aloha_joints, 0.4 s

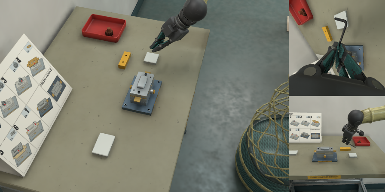R joints 118 33 71 111 76 77 -138, 786 -57 146, 56 -10 -82, -48 77 -42, 4. Torso joints 505. Camera 931 1039 1132, -6 -65 -76, -100 8 0
[2.061, 0.572, 1.247, 1.930, 1.322, 1.350, -2.417, 0.04, 0.505]

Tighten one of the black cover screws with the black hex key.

[2.029, 0.612, 1.324, 1.979, 1.210, 1.333, -1.822, 0.00, 0.504]
